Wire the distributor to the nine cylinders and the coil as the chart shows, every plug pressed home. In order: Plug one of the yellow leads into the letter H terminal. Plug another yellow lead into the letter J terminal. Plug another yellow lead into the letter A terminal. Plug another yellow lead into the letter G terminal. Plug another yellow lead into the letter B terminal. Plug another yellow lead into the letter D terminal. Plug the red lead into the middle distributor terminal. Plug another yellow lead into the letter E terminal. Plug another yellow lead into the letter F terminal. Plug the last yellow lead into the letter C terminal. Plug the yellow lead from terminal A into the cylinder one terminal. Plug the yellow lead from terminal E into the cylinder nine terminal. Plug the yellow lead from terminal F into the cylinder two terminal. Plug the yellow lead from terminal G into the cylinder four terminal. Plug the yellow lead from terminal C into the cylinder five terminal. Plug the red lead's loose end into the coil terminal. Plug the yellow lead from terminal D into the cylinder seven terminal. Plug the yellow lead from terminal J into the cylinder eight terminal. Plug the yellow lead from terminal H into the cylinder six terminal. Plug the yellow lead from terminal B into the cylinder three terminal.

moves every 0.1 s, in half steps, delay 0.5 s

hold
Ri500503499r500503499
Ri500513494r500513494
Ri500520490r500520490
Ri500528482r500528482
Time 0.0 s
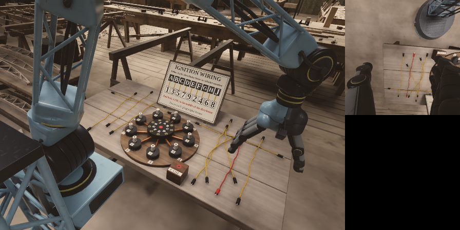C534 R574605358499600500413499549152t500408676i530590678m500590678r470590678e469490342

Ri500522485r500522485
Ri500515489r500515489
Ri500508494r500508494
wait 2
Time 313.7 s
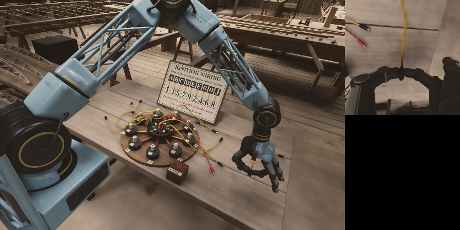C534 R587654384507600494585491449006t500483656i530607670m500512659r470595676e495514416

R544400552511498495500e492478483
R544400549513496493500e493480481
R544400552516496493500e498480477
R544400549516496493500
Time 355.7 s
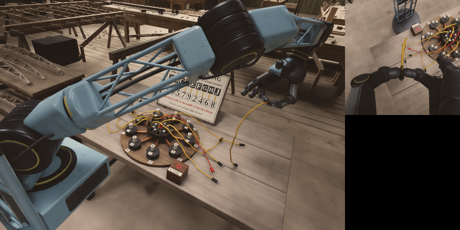C534 R596598416464591478447500585005t500483657i530595676m500512659r470595676e529527361

R458544496476448509500e465466556
R458542496476448507500e469472546
R459542495476448504500e465470547
R459544495477450502500e464468546
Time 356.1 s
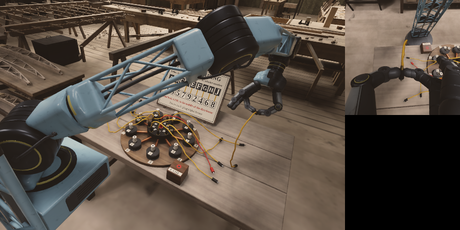C534 R586608415467581451417500556005t500483657i530595676m500512660r470595676e529529368

R458542496477450500500
R460542496477450497500
R462544495479452495500
R459542495477452494500
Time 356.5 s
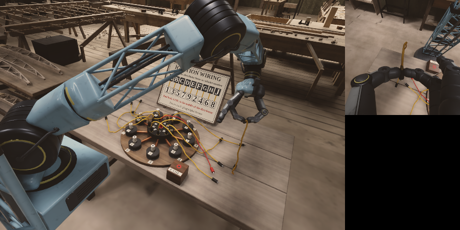C534 R578617413485568428402500521005t500483657i530595676m500512660r470595676e523523378

R458542496479452493500
R458544496482452490500e482502536
R458544494483454488500e487508535
R458546494483456488500e488516539
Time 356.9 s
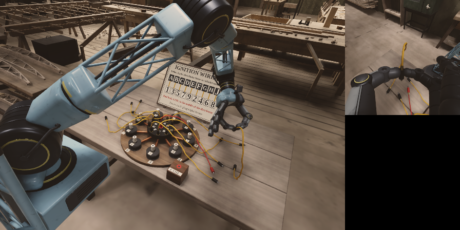C534 R570626411514555417401500483005t500483657i530595676m500512660r470595676e517518387

R456546495485456487500e488524548
R453546495485456484500e491534554
R452542493488456484500
R448540492488458484500
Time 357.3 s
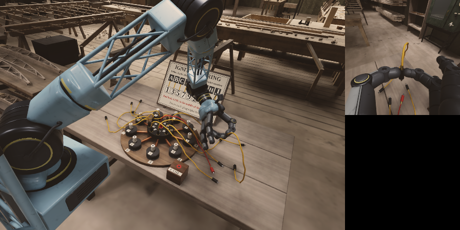C534 R562635410546540421414500450005t500483657i530595676m500512660r470595676e512517394

R442532492490460484500
R434524492492462483500
R422514489492464483500
R414510489493466484500e482566565
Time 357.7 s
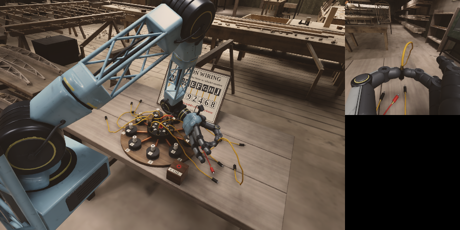C534 R553644409573525437435500424005t500483657i530595676m500512660r470595676e510522404

R414508489496472487500
R422510489497480489500
R439516492497488491500e464560560
R456524495499494496500e451546561
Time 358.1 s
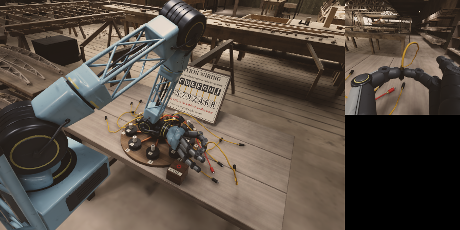C534 R542651408591512461461500408005t500483657i530595676m500512660r470595676e507532417

R473530498e447538557
R484534498e451532550
R492534497e450528546
R494534500e451524542
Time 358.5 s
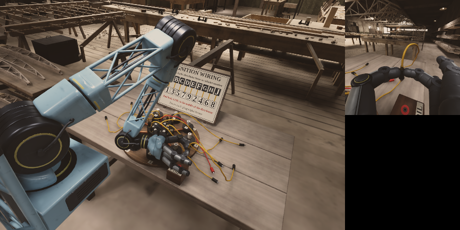C534 R524652406598502482482500402005t500483657i530595676m500512660r470595676e503545430

R496526501e458520532
R499520501e467514523
R500514500e473508518
R500508500e473506515
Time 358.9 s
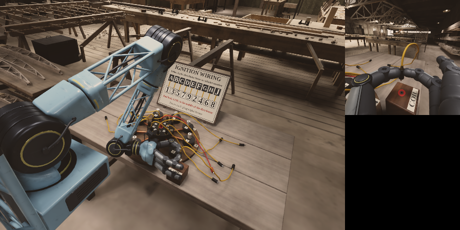C534 R517658406599500485485500401005t500483657i530595676m500512660r470595676e492554442

R500504500e474500514
R500502500e476498512
Re483498508
hold
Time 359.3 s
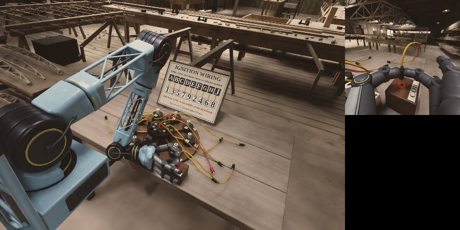C534 R516664406599500485485500401005t500483657i530595676m500512660r470595676e483559450

hold
hold
hold
hold
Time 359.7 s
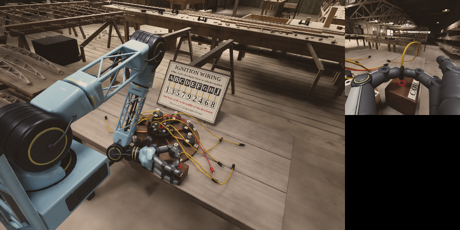C534 R517666406599500485485500401005t500483657i530595676m500512660r470595676e478560453

R500500497
R499500496
hold
hold
hold
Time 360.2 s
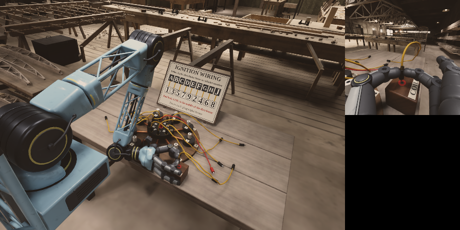C534 R516666406599500485485500401005t500483657i530595676m500512660r470595676e477559453

R504504499e493502504
R507506496e481508510
R504506496e474508514
R501506499e470508515
R501508499e470508515
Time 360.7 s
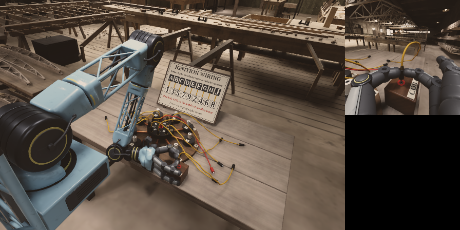C534 R516666405599500485485500401005t500483657i530595676m500512660r470595676e477560453

R500508500e471508514
R500510500e471510514
R499512501e471512514
R499514499
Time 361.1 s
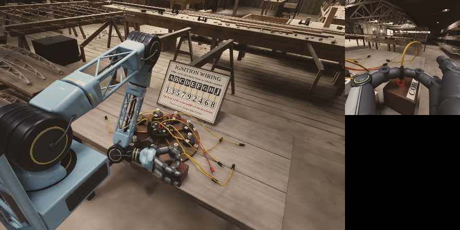C534 R517667405599500485485500401005t500483657i530595676m500512660r470595676e474561455

R499514499
R499514499
R499512499
R499508499500500500500
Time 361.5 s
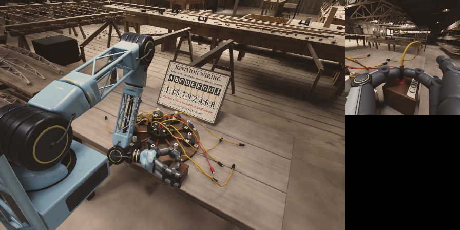C534 R518669405599500485485500401005t500483657i530595676m500511660r470595676e467562458

hold
hold
R499502499t500508495m500487493
R499500499t500499500m500499500
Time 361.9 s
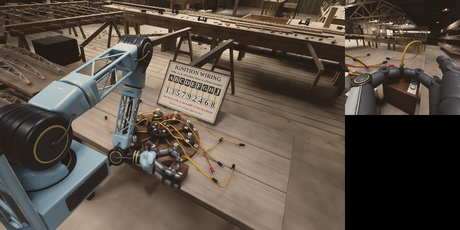C534 R517671405599500485485500401005t500483657i530595676m500511660r470595676e465565460

Rm500501500
Rt500499500
R503500500501500507500m500501500
R503498500503500514500t500499500m500501500
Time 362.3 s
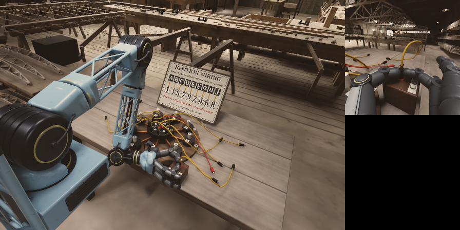C534 R517671405599500485485500401005t500483657i530595676m500511660r470595676e465565460

R501498499504500521500t500495500i500502499m500505500r500502499
R501500499504500527500t500490501i500515492m500511499r500515492
R503498500504500533500t500487502i500517491m500512500r500517491
R503498500505500537500t500494500i500516490m500508500r500519488
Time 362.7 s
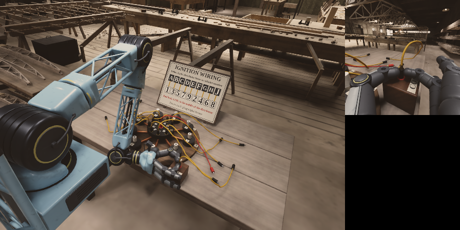C534 R517671405599501485485500401008t500481657i530595676m500513660r470595676e465565460

R503498500506500544500t500499500i500516489m500503500r500515489
R503500500506500547500i500513490r500512490
R503498500508500548500t500502500i500510492r500509493
R503498500508500548500
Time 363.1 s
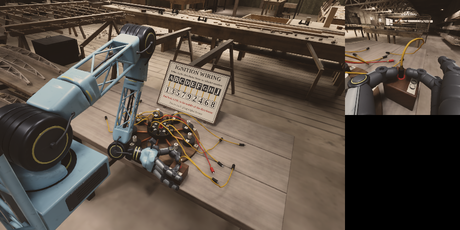C534 R517671405598514485485500401016t500478658i530598675m500517660r470598675e469554456

R503498500508498551500i500504496
R503500500509498552500
R503498500508500554500
R504498499508500554500i500503497
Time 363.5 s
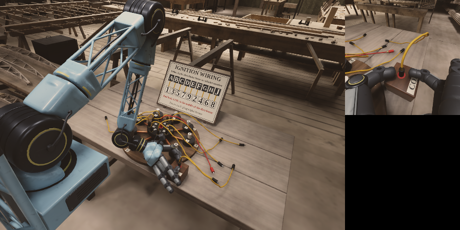C534 R518672405587547486484500401029t500472658i530622660m500524660r470621660e477532443

R504498499509500552500
R504498499509500552500
R504498501508498548500i500503497
R503500503508498543500
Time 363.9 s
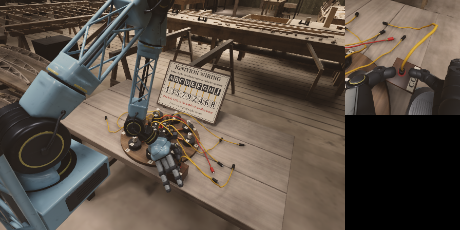C534 R517673405565575489484500401028t500473658i530621660m500524660r470625657e484508420

R503500503506500538500
R503500503506500533500i500503497
R503500503504500527500
R504500499502500523500i500503497
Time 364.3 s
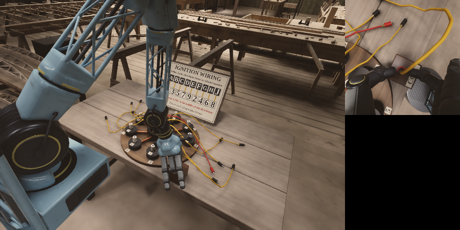C534 R517673405534594494484499401028t500473658i530620661m500524660r470625657e485494401

R503500500501500516500i500503497
R500500500501500507500i500503497
R500500500
Ri500505496
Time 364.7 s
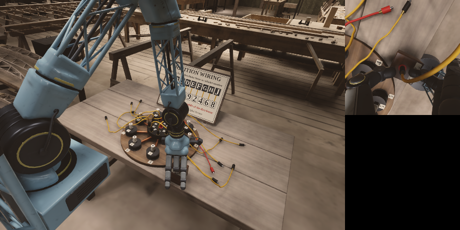C534 R517673405509600499485501401028t500473658i530619662m500524660r470625657e479492404

hold
Rt500503500i500509492m500497500
Rt500505500m500495500
R500502500
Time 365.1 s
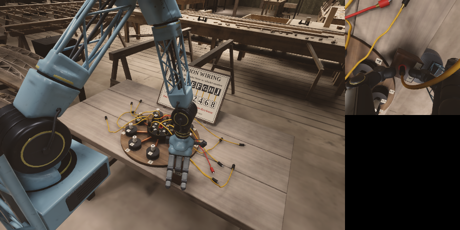C534 R517673405500600500485500401028t500473658i530616664m500524660r470625657e477495410

Rt500504500m500495500
Rt500503500m500495500
Rt500503500m500495500
Rt500503500m500495500
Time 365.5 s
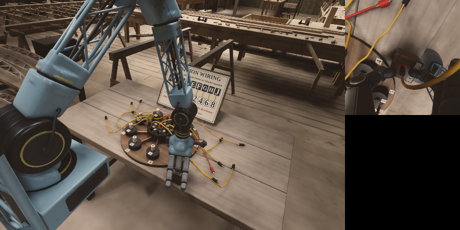C534 R517673405500600500485500401026t500474658i530621660m500523660r470625657e477495410

Rt500504500m500499500
Rt500504500m500501500
Rt500501499m500497499
Rt500507495i500501499m500486492r500497502
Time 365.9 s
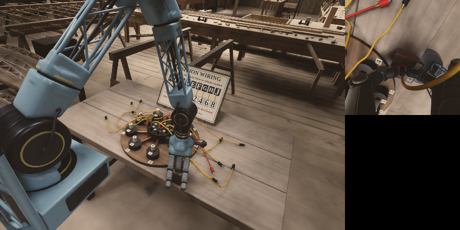C534 R517673405500600500485500401016t500478658i530621660m500517660r470625657e478495410

Rt500512491i500497502m500476485r500494505
Rt500515490i500494505m500473482r500492507
Ri500493506r500492506
Rt500515491i500495504m500474483r500492506
Ri500495503r500492506
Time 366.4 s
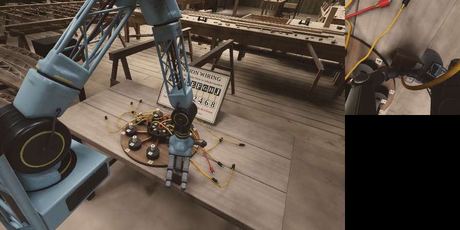C534 R517673405500600500485500401012t500481658i530621660m500516660r470624657e477495410

Rr500492505
Ri500497502r500492505
hold
Rr500493504
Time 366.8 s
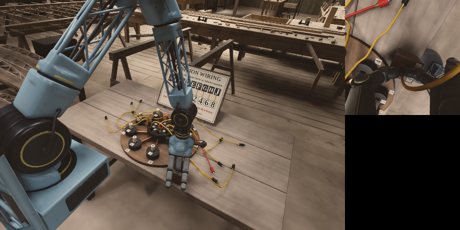C534 R517674405500600500485500401008t500483657i530613667m500514659r470615665e478495410

hold
hold
Rr500497502
hold
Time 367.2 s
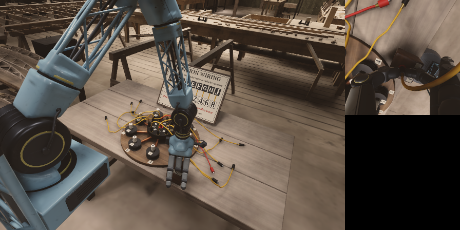C534 R517674405500600500485500401008t500483657i530605672m500514659r470607671e478495410

hold
Rr500500499
R501496501
R501494501
R500490500r500497501
